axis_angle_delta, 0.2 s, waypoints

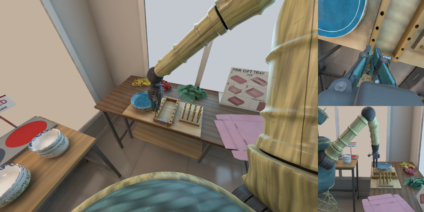R 632 -93 123, 0 0 -100, -51 -86 0, 9. Base. Head -11 43. Camera 131 -16 610, 72 -14 -68, -19 -98 0

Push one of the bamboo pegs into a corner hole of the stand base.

position: 0.0 0.0 1.1; rotation: -0.98 0.00 0.19 0.1; gripper: 2.2
base: 0.0 0.0 0.0
